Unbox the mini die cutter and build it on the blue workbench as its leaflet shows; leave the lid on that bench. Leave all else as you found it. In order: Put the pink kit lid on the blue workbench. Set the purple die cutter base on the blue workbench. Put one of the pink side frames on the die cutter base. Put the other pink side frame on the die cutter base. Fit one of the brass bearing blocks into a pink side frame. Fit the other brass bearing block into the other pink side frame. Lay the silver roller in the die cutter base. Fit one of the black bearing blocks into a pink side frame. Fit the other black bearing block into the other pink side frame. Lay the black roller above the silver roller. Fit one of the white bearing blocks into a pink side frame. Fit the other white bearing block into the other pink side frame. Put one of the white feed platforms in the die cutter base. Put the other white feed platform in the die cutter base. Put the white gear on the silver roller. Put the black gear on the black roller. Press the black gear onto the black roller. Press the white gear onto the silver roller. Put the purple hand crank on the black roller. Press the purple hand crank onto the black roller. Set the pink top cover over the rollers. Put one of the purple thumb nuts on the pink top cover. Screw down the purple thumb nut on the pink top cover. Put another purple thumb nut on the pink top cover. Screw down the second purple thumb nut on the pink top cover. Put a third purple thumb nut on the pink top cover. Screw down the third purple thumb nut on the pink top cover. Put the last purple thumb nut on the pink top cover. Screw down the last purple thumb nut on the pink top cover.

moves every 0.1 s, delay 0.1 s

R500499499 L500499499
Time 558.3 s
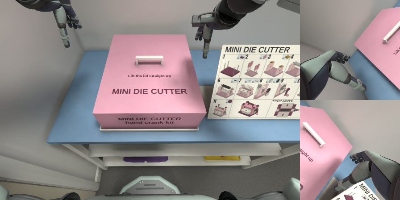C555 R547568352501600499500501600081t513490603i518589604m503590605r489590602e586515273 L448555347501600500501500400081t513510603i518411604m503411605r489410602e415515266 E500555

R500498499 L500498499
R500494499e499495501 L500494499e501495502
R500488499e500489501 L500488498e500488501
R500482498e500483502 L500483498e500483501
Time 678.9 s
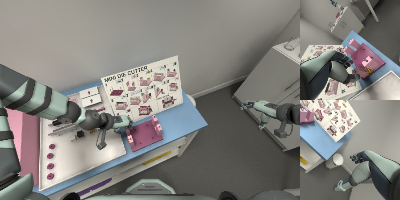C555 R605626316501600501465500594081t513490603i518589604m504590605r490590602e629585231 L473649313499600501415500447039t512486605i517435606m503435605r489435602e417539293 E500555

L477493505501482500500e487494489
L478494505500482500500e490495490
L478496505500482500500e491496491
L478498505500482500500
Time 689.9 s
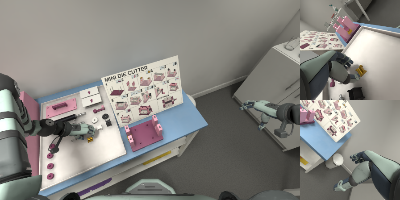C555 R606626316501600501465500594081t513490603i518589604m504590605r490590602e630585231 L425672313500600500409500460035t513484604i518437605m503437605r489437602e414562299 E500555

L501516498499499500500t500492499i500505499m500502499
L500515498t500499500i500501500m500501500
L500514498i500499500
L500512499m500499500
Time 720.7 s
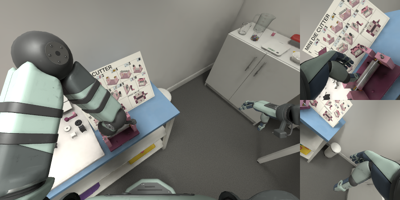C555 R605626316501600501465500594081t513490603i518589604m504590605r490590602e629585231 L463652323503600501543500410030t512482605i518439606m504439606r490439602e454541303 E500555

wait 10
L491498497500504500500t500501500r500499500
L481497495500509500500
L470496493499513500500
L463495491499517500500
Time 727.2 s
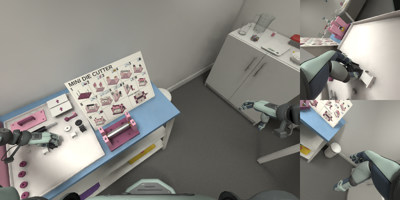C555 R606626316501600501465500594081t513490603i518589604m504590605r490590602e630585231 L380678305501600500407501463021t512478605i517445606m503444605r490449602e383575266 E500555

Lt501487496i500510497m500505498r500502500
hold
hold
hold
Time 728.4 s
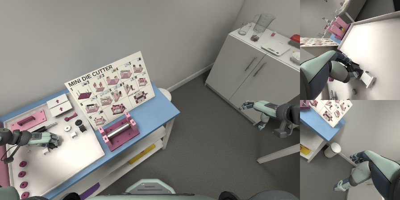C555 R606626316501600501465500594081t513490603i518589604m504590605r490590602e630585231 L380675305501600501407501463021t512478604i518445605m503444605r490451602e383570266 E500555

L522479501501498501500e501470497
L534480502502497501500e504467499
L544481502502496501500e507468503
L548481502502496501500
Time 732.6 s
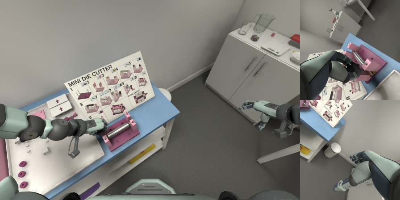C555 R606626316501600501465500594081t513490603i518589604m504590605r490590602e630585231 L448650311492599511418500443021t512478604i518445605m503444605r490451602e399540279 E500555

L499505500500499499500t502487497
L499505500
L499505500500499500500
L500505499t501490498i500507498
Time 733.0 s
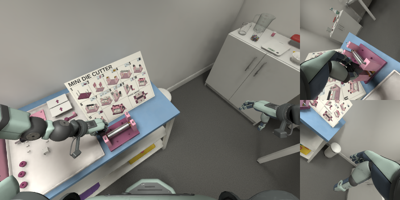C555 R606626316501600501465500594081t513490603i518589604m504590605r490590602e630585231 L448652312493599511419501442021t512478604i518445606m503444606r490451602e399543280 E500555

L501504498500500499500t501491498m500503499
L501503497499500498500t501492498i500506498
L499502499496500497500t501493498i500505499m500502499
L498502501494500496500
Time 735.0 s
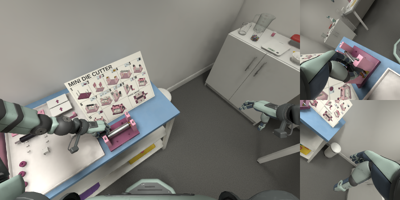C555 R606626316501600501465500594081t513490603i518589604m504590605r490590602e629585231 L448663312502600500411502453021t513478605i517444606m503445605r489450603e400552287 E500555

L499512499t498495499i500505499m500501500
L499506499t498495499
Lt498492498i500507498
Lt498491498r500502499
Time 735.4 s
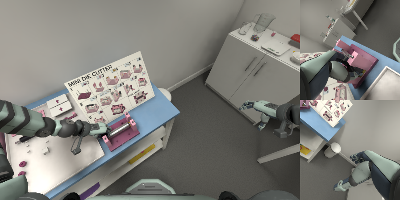C555 R606626316501600501465500594081t513490603i518589604m504590605r490590602e629585231 L448667312502600500412502453021t513478605i518444606m503444606r489451602e400555288 E500555

Lt498493498i500506498
Lt498494499
Lt499497500i500503500m500501500r500501500
Lt500499500i500500501m500499500r500500501
Lt500501500i500499500r500499500
Lm500499500r500499500
Lt500501500i500499499m500499500r500499499
Lt500501500m500498500r500498500
Lt500503500i500497500m500496500r500496500
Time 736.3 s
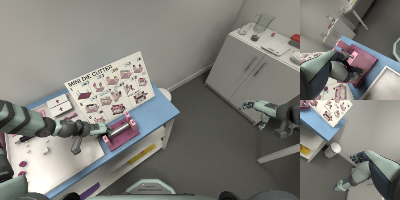C555 R606626316501600501465500594081t513490603i518589604m504590605r490590602e630585231 L448667312502600500412502453025t513480605i518442606m503443606r489449602e401555288 E500555

hold
L500500499t500502500i500497500r500497500
Li500499500r500495500
L499495499t500499500r500494500
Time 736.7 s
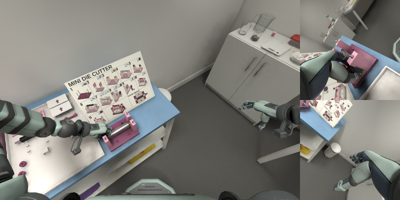C555 R606626316501600501465500594081t513490603i518589604m504590605r490590602e630585231 L448667312502600500412502453030t513482605i518439606m503439606r489445603e401555288 E500555

L499486499
L500478499i500501500
L500471499
L500470498
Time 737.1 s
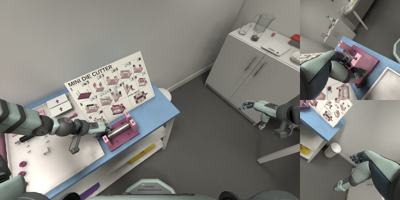C555 R606626316501600501465500594081t513490603i518589604m504590605r490590602e630585231 L448660312502600500412502453029t513481605i518440606m503439606r489440603e401547284 E500555

L499476498
L499485499
hold
hold
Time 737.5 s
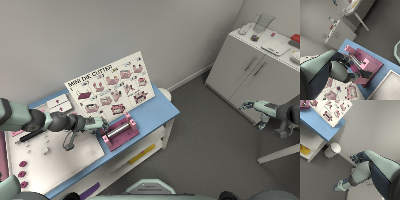C555 R606626316501600501465500594081t513490603i518589604m504590605r490590602e630585231 L448651312502600500411502454029t513481605i518440606m503439606r489440603e401541281 E500555

hold
hold
hold
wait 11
L490493503500499500500t499502500i500498500m500499500r500498500
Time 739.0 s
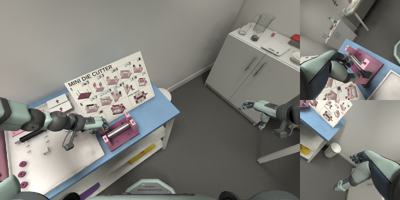C555 R606626316501600501465500594081t513490603i518589604m504590605r490590602e630585231 L448651312502600500411502454029t513481605i518440606m503439606r489440603e401541281 E500555

L480488508500498500500
L468487513500497500500e490494484
L458490517500496500500
L452494520500495500500
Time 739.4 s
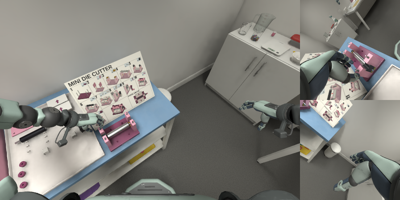C555 R606626316501600501465500594081t513490603i518589604m504590605r490590602e629585231 L438647317502600500413502451032t512483605i518438606m503438606r489438603e397539275 E500555

L451500521500495501500
L455509520500495501500
L461517517500496501500
L471519512500497501500
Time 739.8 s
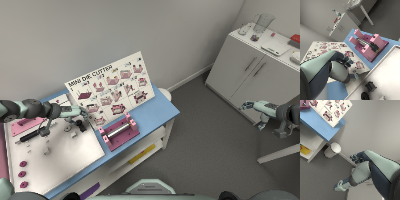C555 R606626316501600501465500594081t513490603i518589604m504590605r490590602e630585231 L418650326501600500417501444032t512483605i518438606m503438606r489438603e394545275 E500555

L481517507
L491510502
L498502499500499500500
L501499499
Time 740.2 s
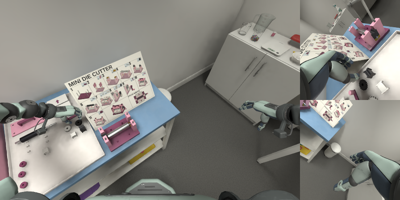C555 R606626316501600501465500594081t513490603i518589604m504590605r490590602e630585231 L411656329501600500418500443032t512483605i518438606m503438606r489438603e393550276 E500555

hold
hold
hold
hold
hold
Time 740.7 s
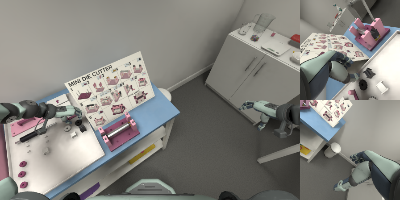C555 R606626316501600501465500594081t513490603i518589604m504590605r490590602e630585231 L411656329501600500418500442032t512483605i518438606m503438606r489438603e393550276 E500555

hold
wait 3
L500511499
L500523498
L500532497501500501500
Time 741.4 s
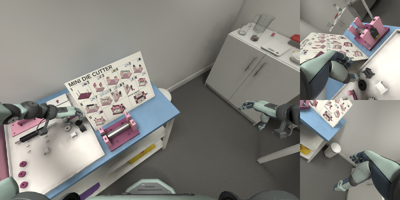C555 R606626316501600501465500594081t513490603i518589604m504590605r490590602e630585231 L411660329501600499418500442032t512483605i518438606m503438606r489438603e392554278 E500555

L501535498
L501530498
L500523499
L500518499
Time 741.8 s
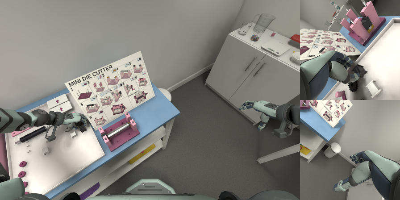C555 R606626316501600501465500594081t513490603i518589604m504590605r490590602e630585231 L412673328500600500419500442032t512483605i518438606m503438606r489438603e393564282 E500555

L500516499
L500510499
hold
hold
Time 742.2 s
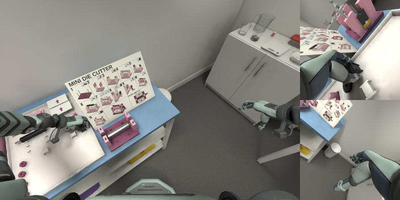C555 R606626316501600501465500594081t513490603i518589604m504590605r490590602e630585231 L412678328500600500419500442032t512483605i518438606m503438606r489438603e394569283 E500555

Lt500497500i500503500m500503500r500503500
Lt500493500i500506500m500506500r500506500
Li500506500
Lt500495499i500503499m500502499r500504499
Lt501492498i500505499m501503499r500506499
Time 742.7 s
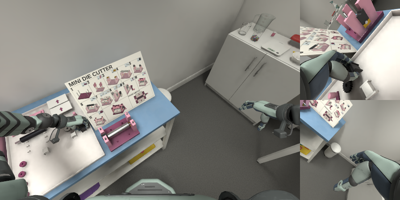C555 R606626316501600501465500594081t513490603i518589604m504590605r490590602e630585231 L412678328500600500419500442023t512478605i518443606m503443606r489443602e394569283 E500555

Lt501487496i500507498m501504498
hold
Lt501488497i500508498m500505498r500502500
hold
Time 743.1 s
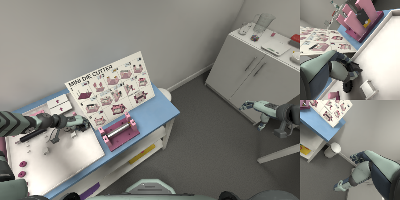C555 R606626316501600501465500594081t513490603i518589604m504590605r490590602e630585231 L412678328500600500419500442021t513477604i518443605m504443605r489449602e394569283 E500555

hold
hold
hold
hold
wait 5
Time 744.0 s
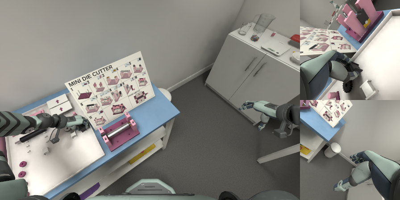C555 R606626316501600501465500594081t513490603i518589604m504590605r490590602e630585231 L412678328500600500419500442021t513477604i518444605m503443605r489449602e394569283 E500555

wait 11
L500489499
L500478499
L501469499
L502463498e496471488
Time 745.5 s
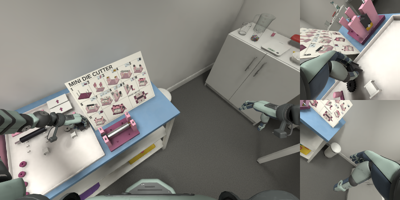C555 R606626316501600501465500594081t513490603i518589604m504590605r490590602e630585231 L412670328500600500419500442021t513477604i518444605m503443605r489449602e393561281 E500555

L503455499
L506450499
L517453500501500500500
L530461501502500501500
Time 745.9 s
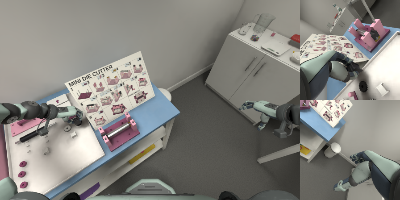C555 R606626316501600501465500594081t513490603i518589604m504590605r490590602e630585231 L416651329500600501418501442021t513477604i518444605m503443605r489449602e394545275 E500555

L542476502502500502500
L550489503502500502500
L554497504502500501500
L554499504503500501500
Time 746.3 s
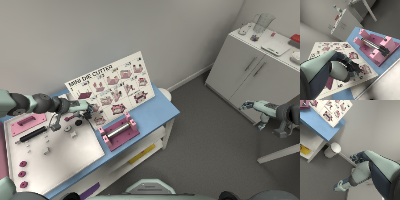C555 R606626316501600501465500594081t513490603i518589604m504590605r490590602e630585231 L436644330497600504418500442021t513477604i518444605m503443605r489449602e401537279 E500555

L554500503503500502500e523498522
L554500502503500502500
L554499502503501502500
L554499503503501502500
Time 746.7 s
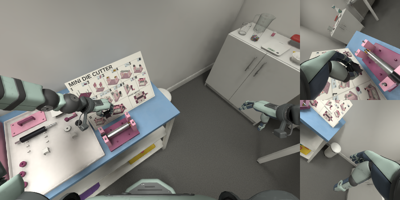C555 R606626316501600501465500594081t513490603i518589604m504590605r490590602e630585231 L459644331494599508418500443021t513477604i518444605m503443605r489449602e413536289 E500555

L552499503503500502500
L547501503
L530507501501500500500
L513512500501500500500
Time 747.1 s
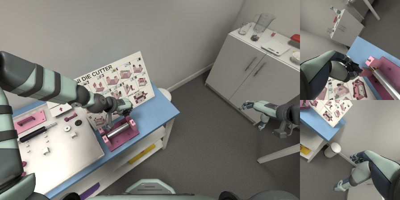C555 R605626316501600501465500594081t513490603i518589604m504590605r490590602e629585231 L478645333492599511418499443021t513477604i518444605m503443605r489449602e428536297 E500555

L502510499501500500500
Lt502488497i499508498m500504500
hold
L499499499
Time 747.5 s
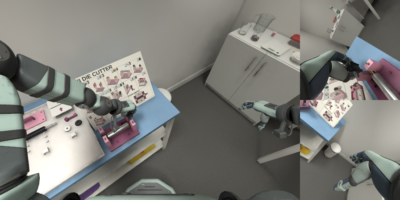C555 R606626316501600501465500594081t513490603i518589604m504590605r490590602e630585231 L480648333492599512418500443021t513477604i518444605m503443606r489449602e430539298 E500555

hold
hold
hold
Lt501489497i500507498m500503498
hold
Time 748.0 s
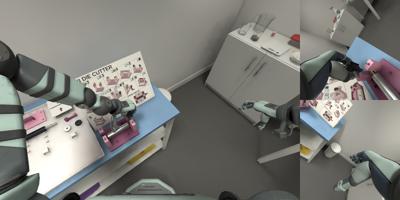C555 R605626316501600501465500594081t513490603i518589604m504590605r490590602e629585231 L479648333492599512418500443021t514477604i518444605m503444606r489449602e429539298 E500555

Lt501490497
Lt501488497i499508498m500504499
hold
hold
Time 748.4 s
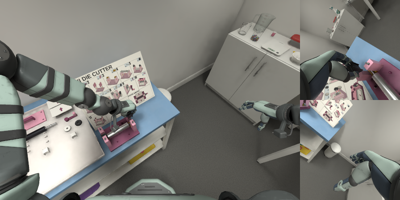C555 R606626316501600501465500594081t513490603i518589604m504590605r490590602e629585231 L479648333492599512418500443021t513477604i517444605m503444605r489449602e429539298 E500555

Lt500488497i500508498
hold
L499501499
L499503499500501500500
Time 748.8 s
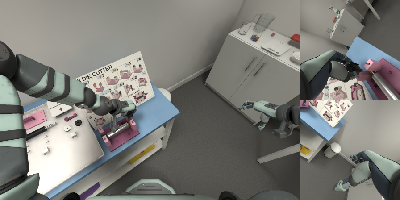C555 R606626316501600501465500594081t513490603i518589604m504590605r490590602e629585231 L479648333492599512418500443021t513477604i517443605m503443606r489449602e429539298 E500555

L498504499
L498505499500501499500
L498505499500501499500
L498505499
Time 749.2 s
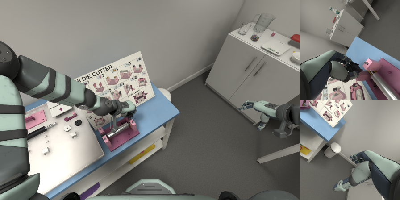C555 R605626316501600501465500594081t513490603i518589604m504590605r490590602e629585231 L479650333492599511417500444021t513477604i518443605m503443606r489449602e429541299 E500555

L499504499500501500500
L499505498500502500500
L499505498
L499505499
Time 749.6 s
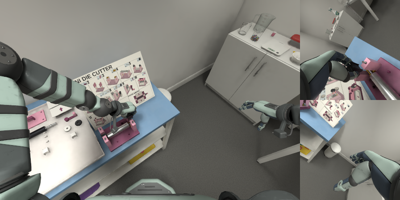C555 R606626316501600501465500594081t513490603i518589604m504590605r490590602e629585231 L479653332493599511416500445021t513477604i518443605m503443606r489449602e429543300 E500555

L499504499500500499500
L500503497
L499502498498500498500
L498502500495500496500
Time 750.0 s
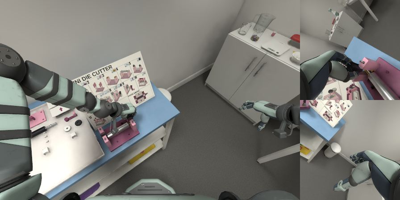C555 R606626316501600501465500594081t513490603i518589604m504590605r490590602e629585231 L479654332494599511416501446021t513477604i518443605m503443606r489449602e428545301 E500555

L497502501493500495500
L497502502493500495500
L498503501495500496500
L498504500
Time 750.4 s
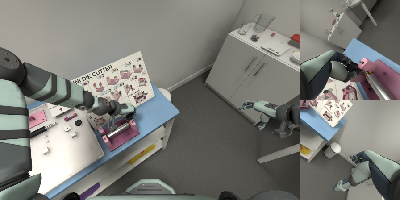C555 R606626316501600501465500594081t513490603i518589604m504590605r490590602e629585231 L479656333500600502416501445021t513477604i518443605m503443606r489449602e426547301 E500555

hold
L499501499
hold
hold
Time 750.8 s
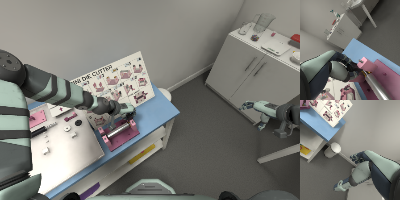C555 R606626316501600501465500594081t513490603i518589604m504590605r490590602e629585231 L479657333501600501416501445021t513477604i518443605m503443606r489449602e425548301 E500555

hold
L499501499500505500500
L499504499500509500500
L498508499500509500500
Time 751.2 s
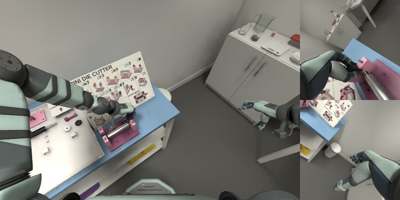C555 R606626316501600501465500594081t513490603i518589604m504590605r490590602e629585231 L479657333501600501414501449021t513476604i518443605m503443606r489449602e426549302 E500555

L498513499500508500500
L498518499500505500500t499489497
L499520499
L499516499500501500500
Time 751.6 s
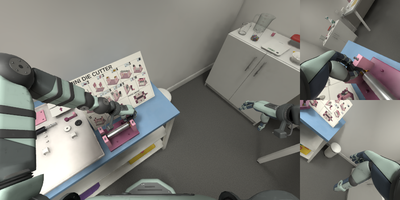C555 R605626316501600501465500594081t513490603i518589604m504590605r490590602e629585231 L478664333501600500410501457020t514476604i517443605m503444606r489449602e427555304 E500555

L499511499
Lt497489497
hold
L498500499
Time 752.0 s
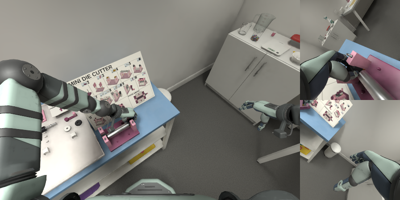C555 R605626316501600501465500594081t513490603i518589604m504590605r490590602e629585231 L479668333501600500409501458020t514476604i517443605m503444606r489449602e427558305 E500555

hold
Lt497490497
Lt498496499i500504499m500501499
Lt500501500i500499500m500499500
Lr500499500
L499500499t500501500m500499500
Lt500501500i500499500m500499500r500498500
Lt499503500i500498500m500498500r500497500
Lt499505500i500497500m500497500r500496500
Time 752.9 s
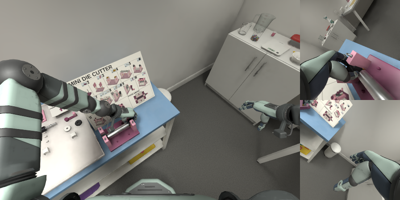C555 R605626316501600501465500594081t513490603i518589604m504590605r490590602e629585231 L478668333501600500409501458024t515478604i517440606m503442606r489447602e427558305 E500555

Lt499505500
Lt500505500i500499500
Li500501500
L499493499
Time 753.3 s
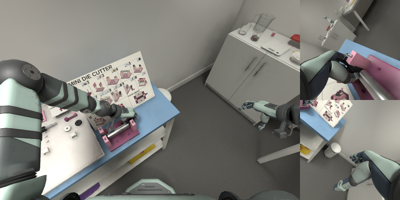C555 R606626316501600501465500594081t513490603i518589604m504590605r490590602e629585231 L478668333501600500409501458031t514482604i517438606m503439606r489444602e427558305 E500555

L499484499
L499475499t499500500r500497500
L499470498t499499500r500495500e494477491
L500471498
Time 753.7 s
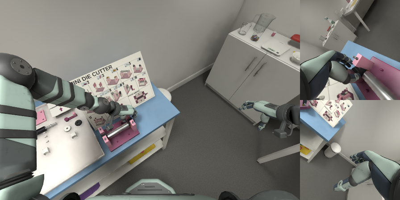C555 R606626316501600501465500594081t513490603i518589604m504590605r490590602e629585230 L478658333501600500409501458032t514483604i517439606m503439606r489442602e426550302 E500555

L500477499
L499486500
hold
L499499499
